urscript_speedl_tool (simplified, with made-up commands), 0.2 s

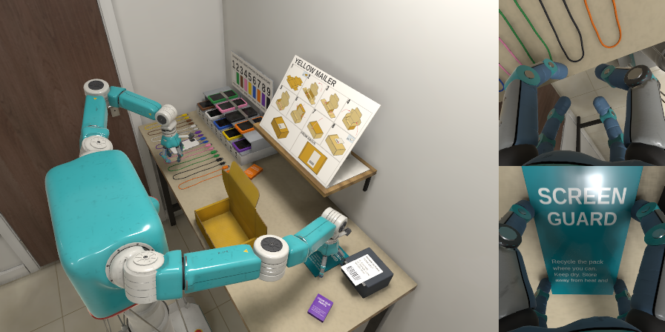R 267 1039 692, 0 100 1, -28 1 -96, 118, tips 0 -65 124, 66 0 123, 0 66 123, -64 0 123. L -333 918 1132, 0 100 -1, 79 -1 -62, 42, tips 0 27 123, 28 0 123, 0 -27 123, -28 0 123. Base. Camera 1900, 0 65 76, 100 0 0

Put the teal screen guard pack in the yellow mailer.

right: speedl(in_tool([0.000, 0.001, -0.033, 0.08, 0.07, 0.01]), a=5)
right: rq_move(47)
right: set_thumb([0.000, 0.000, 0.000])
right: set_index([0.000, 0.000, 0.000])
right: set_middle([0.000, 0.000, 0.000])
right: set_ring([0.000, 0.000, 0.000])
left: speedl(in_tool([0.000, 0.000, 0.000, 0.00, 0.00, 0.00]), a=5)
left: rq_move(171)
left: set_thumb([0.000, 0.000, 0.000])
left: set_index([0.000, 0.000, 0.000])
left: set_middle([0.000, 0.000, 0.000])
left: set_ring([0.000, 0.000, 0.000])
set_base([0.000, 0.000, 0.00])
